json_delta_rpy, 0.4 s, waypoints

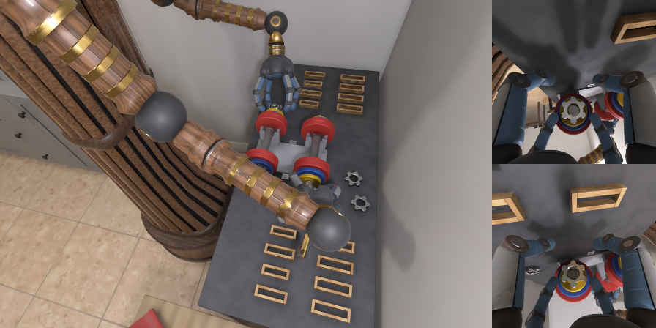R 596 -183 872, -17 58 -80, -60 58 54, 104, tips 0 -61 179, 62 0 179, 0 62 179, -62 0 179. L 443 175 869, 16 -67 -72, 79 53 -31, 105, tips 0 62 179, 61 0 179, 0 -62 179, -62 0 179. Base. Camera 583 -547 1621, -21 50 -84, 96 26 -9

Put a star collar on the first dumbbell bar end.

{"right": {"position": {"x": 5.3, "y": -22.6, "z": 13.8}, "rotation": {"roll": -0.1, "pitch": 2.3, "yaw": -4.5}, "grip": 0.42, "thumb": {"thumb_x": 0.0, "thumb_y": 8.5, "thumb_z": -0.9}, "index": {"index_x": -8.0, "index_y": 0.0, "index_z": -0.9}, "middle": {"middle_x": 0.0, "middle_y": -9.7, "middle_z": -0.9}, "ring": {"ring_x": 9.5, "ring_y": 0.0, "ring_z": -0.9}}, "left": {"position": {"x": -0.4, "y": 0.1, "z": 0.0}, "rotation": {"roll": 0.3, "pitch": 0.4, "yaw": 0.0}, "thumb": {"thumb_x": 0.0, "thumb_y": 0.1, "thumb_z": 0.0}, "index": {"index_x": 0.0, "index_y": 0.0, "index_z": -0.1}, "middle": {"middle_x": -0.1, "middle_y": 0.1, "middle_z": -0.1}, "ring": {"ring_x": -0.1, "ring_y": 0.3, "ring_z": 0.1}}, "base": {"forward": 0.0, "left": 0.2, "turn_left": 0.0}}
